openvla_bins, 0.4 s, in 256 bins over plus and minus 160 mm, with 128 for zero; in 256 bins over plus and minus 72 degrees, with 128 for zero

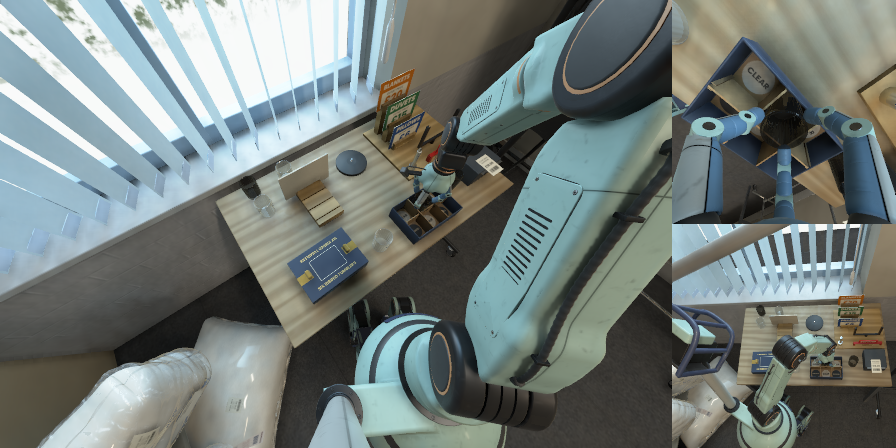R 277 -82 714, 0 43 90, 62 -71 34, 53, tips 0 -34 147, 29 17 147, -31 18 146. Base. Camera 690, 0 -42 -91

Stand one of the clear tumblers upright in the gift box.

128 128 128 128 128 128 154 128 115 128 139 134 128 118 134 128 128 128 128
